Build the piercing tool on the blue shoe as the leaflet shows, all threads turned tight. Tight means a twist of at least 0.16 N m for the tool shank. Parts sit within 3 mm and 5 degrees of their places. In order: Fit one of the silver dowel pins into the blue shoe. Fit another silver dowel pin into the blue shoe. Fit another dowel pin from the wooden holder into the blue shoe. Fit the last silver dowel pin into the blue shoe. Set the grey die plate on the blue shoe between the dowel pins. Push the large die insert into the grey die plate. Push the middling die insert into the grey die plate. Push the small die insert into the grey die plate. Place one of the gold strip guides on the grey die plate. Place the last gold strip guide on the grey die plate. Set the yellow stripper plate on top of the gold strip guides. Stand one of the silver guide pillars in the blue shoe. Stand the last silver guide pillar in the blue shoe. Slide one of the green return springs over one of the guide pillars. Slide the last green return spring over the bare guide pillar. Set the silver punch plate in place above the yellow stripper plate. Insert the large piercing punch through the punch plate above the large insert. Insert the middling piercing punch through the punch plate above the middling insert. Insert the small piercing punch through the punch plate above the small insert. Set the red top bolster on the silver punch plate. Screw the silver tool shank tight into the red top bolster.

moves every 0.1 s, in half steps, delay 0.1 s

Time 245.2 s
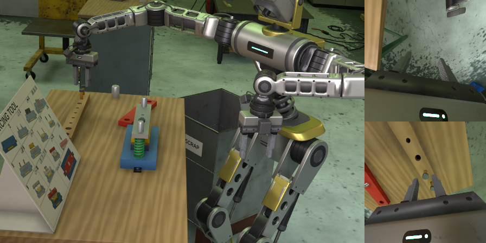C523 R418688770500600500403500524034e483620797 L565676616500600500597500522068e637614607

hold
hold
R500508500
R500516500
R500520500
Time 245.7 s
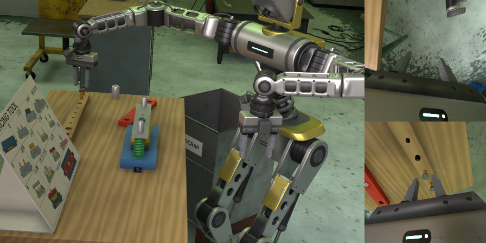C523 R418689770500600500403500524034e483620797 L565676616500600500597500522068e637614607

R500520500
R500516500
R500508497
R500504497
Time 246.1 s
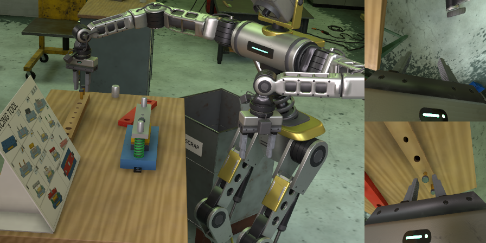C523 R418693770500600500403500524034e483622796 L565676616500600500597500522068e637614607

hold
hold
R500500500500502500474
hold
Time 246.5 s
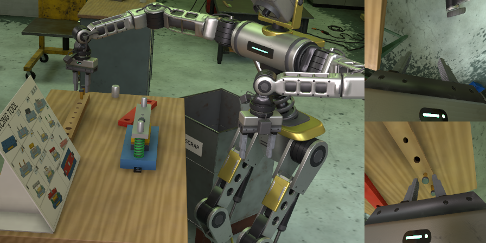C523 R418694770500600500403500524034e483622796 L565676616500600500597500522068e637614607

hold
hold
R500498500
R500488500
R500476500
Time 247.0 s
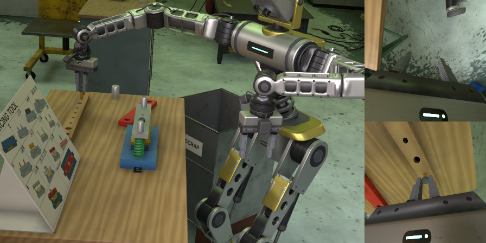C523 R418694770500600500403500525016e483622796 L565676616500600500597500522068e637614607

R501458498
R503444495
R517440476
R536446452e510478514
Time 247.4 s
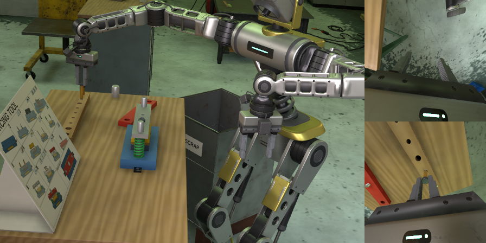C523 R418686770500600500403500525016e484619798 L565676616500600500597500522068e637614607

R549460431e509476509
R557472420
R561478414
R561478414
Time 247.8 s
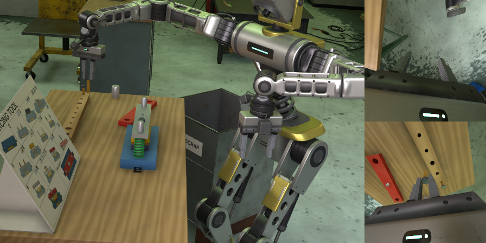C523 R427677757500600500403500525016e485615799 L565676616500600500597500522068e637615607

R561478414
R561478414
R561478414
R561478414e489476463
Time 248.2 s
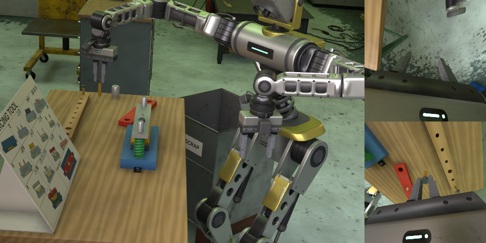C523 R441672738500600500403500525016e484612796 L565676616500600500597500522068e637615607

R561478414e488474455
R560478415e489474450
R561478414e491476444
R560478412e492476438
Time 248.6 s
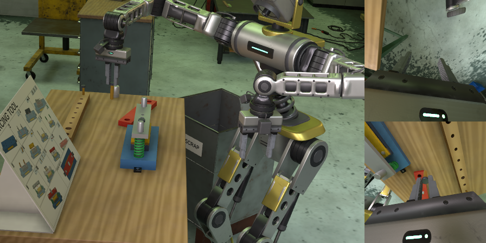C523 R454667720500600500403500525016e481607786 L565676616500600500597500522068e637614607

R561478414e495476435
R561478414
R561478414
R560478415
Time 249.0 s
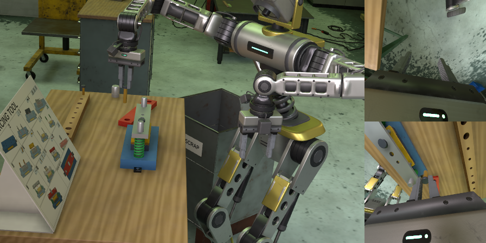C523 R467663701500600500403500525016e480602772 L565676616500600500597500522068e637614607

R558482418
R552490427
R536512449
R519530474
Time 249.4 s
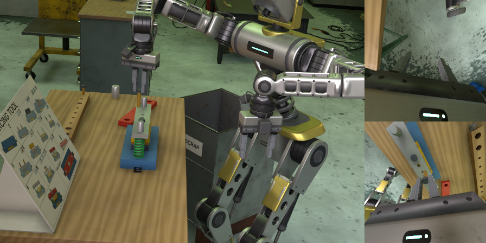C523 R479659684500600501403500525016e481599756 L565676616500600500597500522068e637614607

R506530492
R501518498
R500508500
R499504502500498500500
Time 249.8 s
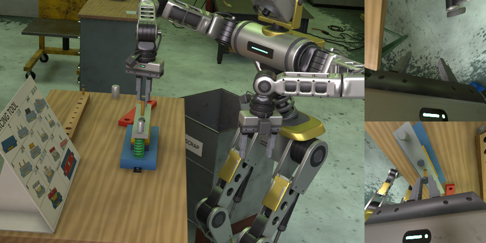C523 R481664681500600500403500525016e481601752 L565676616500600500597500522068e637614607

hold
hold
hold
R500502500e503494500
R498504499
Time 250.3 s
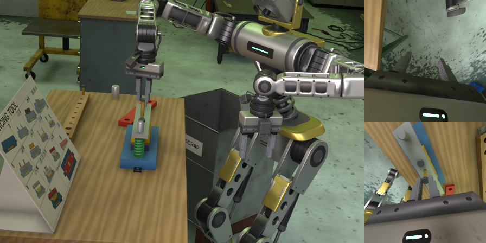C523 R481665681500600500403500525016e481601752 L565676616500600500597500522068e637614607

R500506497
R500510500
R500512500
R500510500
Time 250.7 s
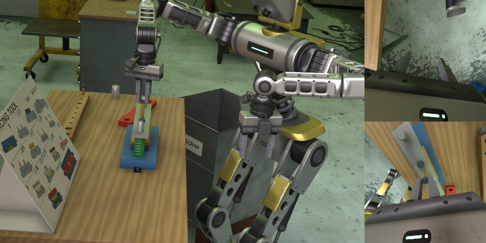C523 R481666681500600500403500524016e481601752 L565676616500600500597500522068e637615607

R500510500
R500512500
R500512500
R500510500
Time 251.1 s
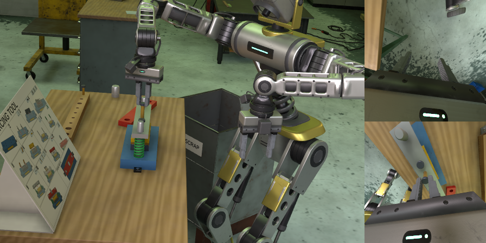C523 R481669681500600500403500525016e481602752 L565676616500600500597500522068e637615607

R500510500
R500510500
R500510500
R500510500
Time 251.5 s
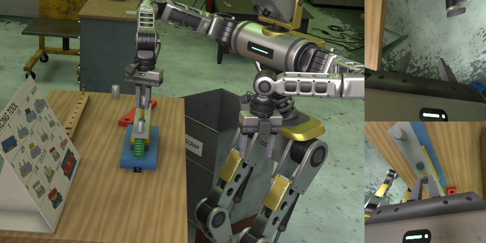C523 R481671681500600500403500525016e481603752 L565676616500600500597500522068e637615607

R500512500
R500512500
R500510500
R500510500
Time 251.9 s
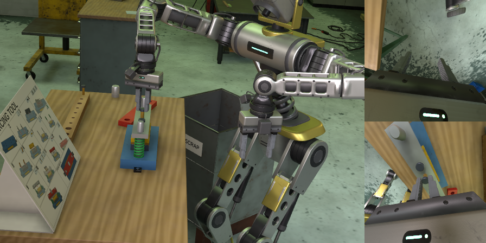C523 R481674681500600500403500525016e480604751 L565676616500600500597500522068e637615607

R500510500
R500510500
R500510500
R500510500
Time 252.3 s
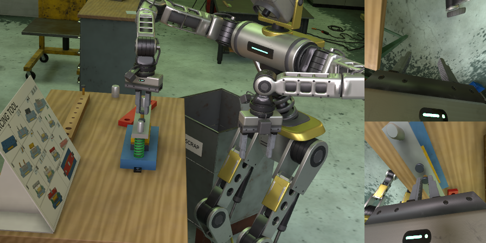C523 R481676681500600500403500525016e480605751 L565676616500600500597500522068e637615607

R500512500
R500512500
R500510500
R500510500
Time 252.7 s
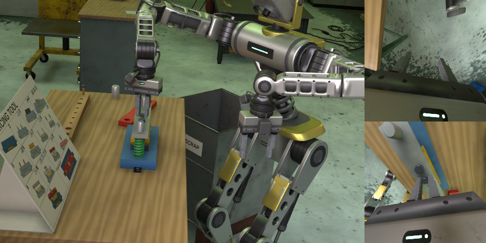C523 R481678681500600500403500525016e480607751 L565676616500600500597500522068e637615607

R500508500
hold
R500504500498500499500
hold
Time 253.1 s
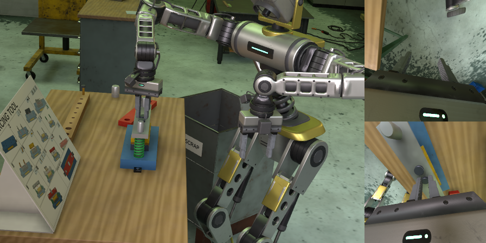C523 R481679681500600500403500525016e480607751 L565676616500600500597500522068e637615607

hold
R500500500500500500500
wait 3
R500500500500500500510
hold
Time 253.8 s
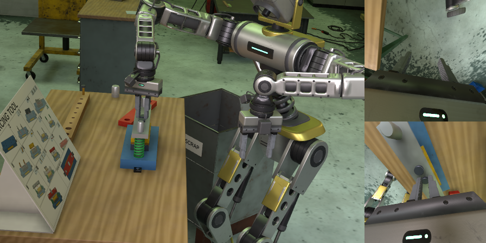C523 R481679681500600500403501525017e480607751 L565676616500600500597500522068e637615607

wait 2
R500496500
R500486500
R497470505
R486454520
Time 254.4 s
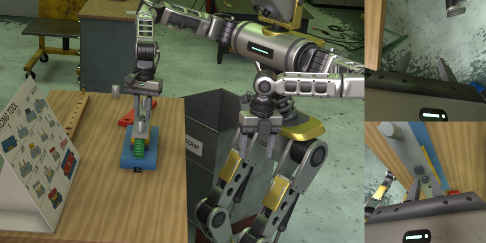C523 R481678681501600500403501525026e480607751 L565676616500600500597500522068e637615607

R474454540
R460476567
R450500585
R444510590
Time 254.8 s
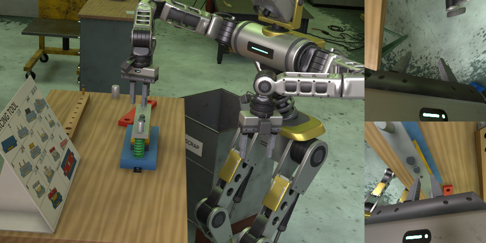C523 R476670689500600499403501525026e479604760 L565676616500600500597500522068e637615607

R444512590e502512580
R442512592e508510579
R442512592
R442512592
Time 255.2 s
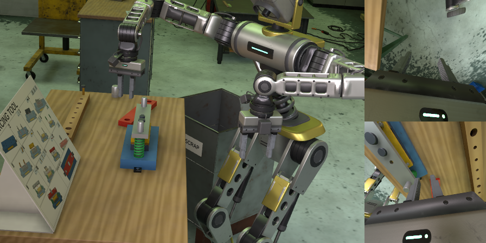C523 R464673708501600499403501525026e479607778 L565676616500600500597500522068e637615607

R442512592
R442510592
R442510592502500501505
R445512591
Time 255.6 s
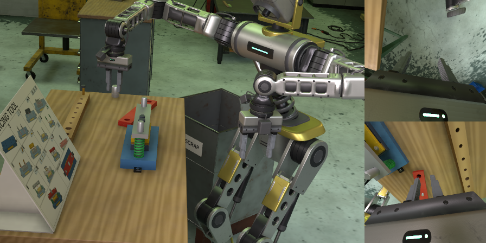C523 R452675728501600499403501524026e482612793 L565676616500600500597500522068e637615607

R444512590
R442510592e516510533
R442510592
R444510590
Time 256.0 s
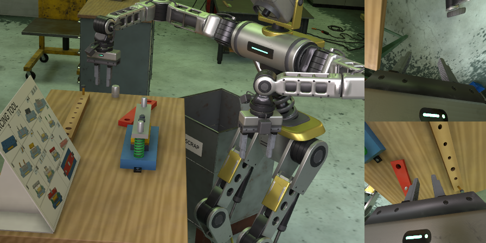C523 R440677747501600500403501524031e486616802 L565676616500600500597500522068e637615607

R442512592
R442512592
R445512588
R448514583
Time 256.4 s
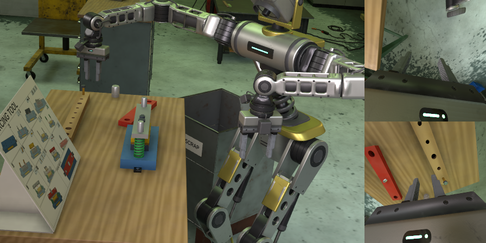C523 R427680767501600499403501524031e488618805 L565676616500600500597500522068e637614607

R455518571
R470530545
R484536523
R494528508
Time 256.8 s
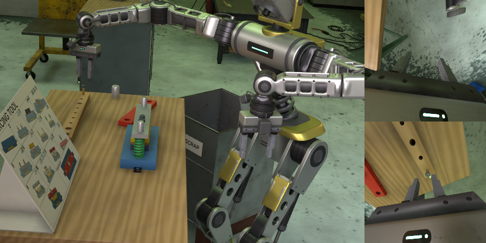C523 R418684781500600499403501524031e486620803 L565676616500600500597500522068e637614607

R499514502
R501506498
hold
R500502500
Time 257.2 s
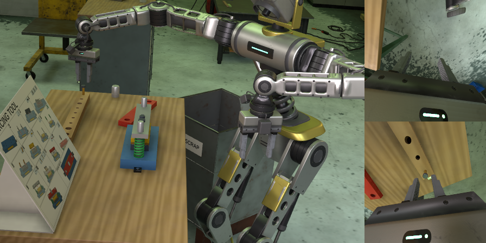C523 R418688782500600500403500524031e486621802 L565676616500600500597500522068e637614607

hold
hold
R498508499
R498516499
R498522499
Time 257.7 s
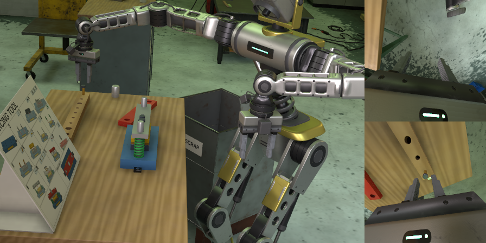C523 R418689782500600500403500524031e486621802 L565676616500600500597500522068e637614607

R500520500
R500516500
R500510500e496498495
Re498494496
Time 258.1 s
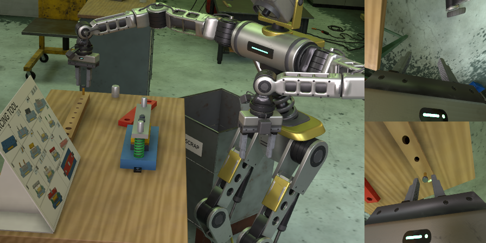C523 R417693782500600500403500524031e485623801 L565676616500600500597500522068e637614607

hold
R500500500
hold
R500502500500500500476
hold
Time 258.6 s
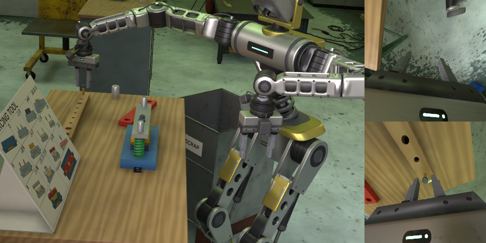C523 R417694782500600500403500524031e485622801 L565676616500600500597500522068e637614607

R500500500
hold
R500494500
R500482500
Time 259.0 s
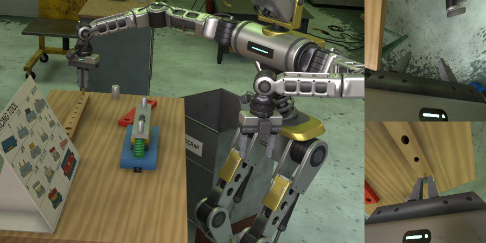C523 R417694782500600500403500524013e485622801 L565676616500600500597500522068e637614607

R501464498
R502448497
R512442484
R528444461
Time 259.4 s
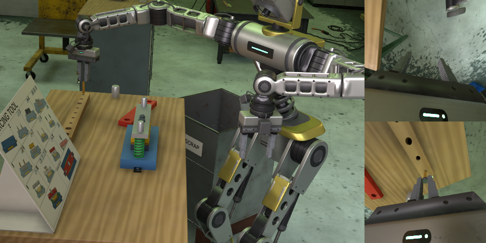C523 R418685782500600500403500525013e486620802 L565676616500600500597500522068e637614607

R544454435
R555466419
R560476412
R561478411
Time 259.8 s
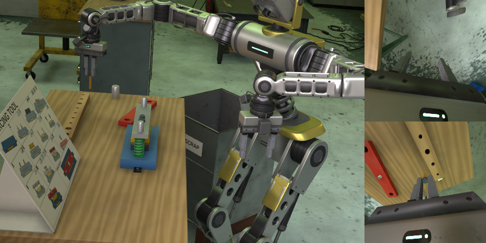C523 R427677767500600500403500524013e488618806 L565676616500600500597500522068e637614607

R561478411e493480485
R560478408e489478477
R560478408
R561480411
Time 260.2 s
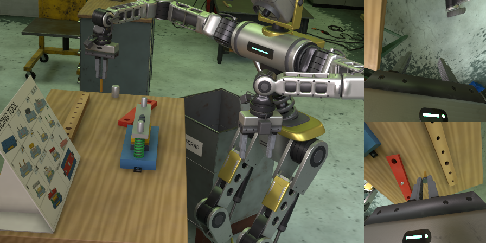C523 R440672748500600500403500524013e487615804 L565676616500600500597500522068e637615607

R561480411
R561478411
R561478411e484470450
R561478411
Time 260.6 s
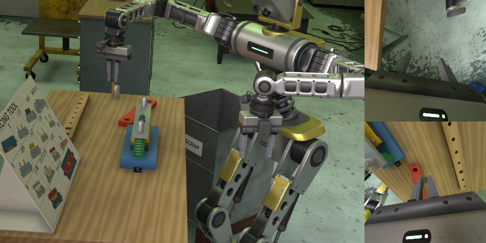C523 R453667729500600500403500524013e484611796 L565676616500600500597500522068e637615607

R559478410
R559478410
R561478411
R562478409e496470423
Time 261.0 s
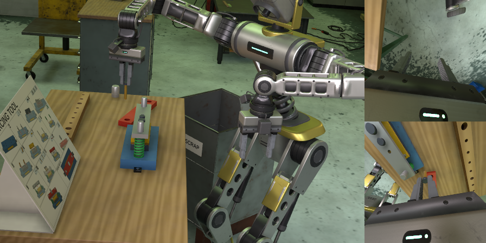C523 R466663710500600500403500525013e481605782 L565676616500600500597500522068e637615607

R560480412e501470420
R556482415
R544498431
R528522456
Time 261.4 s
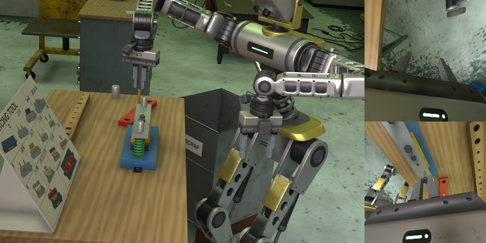C523 R479659692500600500403500524013e481599765 L565676616500600500597500522068e637615607

R514532480
R505526493
R500514500
R499506502
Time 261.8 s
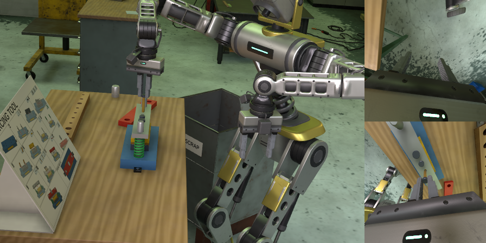C523 R481664687500600500403500525013e480600759 L565676616500600500597500522068e637615607

hold
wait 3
R500500500
R498502499499500502500
R500504497
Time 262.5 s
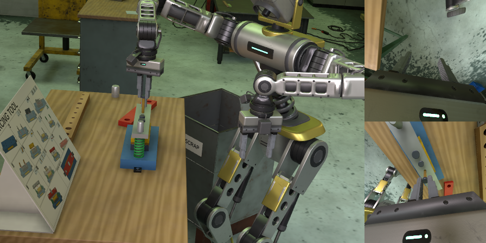C523 R481665688500600500403500524013e480601759 L565676616500600500597500522068e637615607

R500508500
R500510500
R500510500
R500510500
